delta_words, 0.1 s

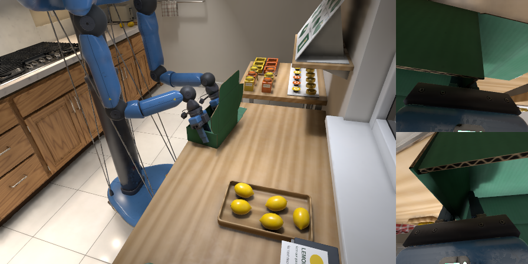R 3 688 963, 35 89 -29, 49 9 87, 33. L 109 707 1171, 40 89 -23, 50 0 87, 7. Base. Camera 728, -3 56 83, 100 6 0

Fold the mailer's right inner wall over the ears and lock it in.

R left 1 down 6 near 6 tipnear 2 cw 1 tipleft 1 close 32 L down 8 tipaway 0 close 7 B500500500
